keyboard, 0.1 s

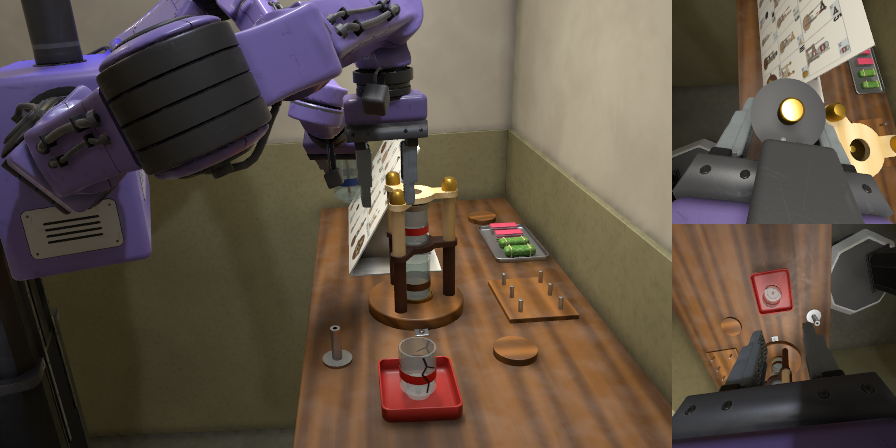R 49 229 691, 0 100 0, -100 0 -2, 42. L 3 278 1006, 19 67 71, 97 -1 -25, 61. Camera 541, -2 36 93, 100 7 0

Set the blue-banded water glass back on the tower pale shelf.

L> d19 r9 s8 i1 e6 l1 x10
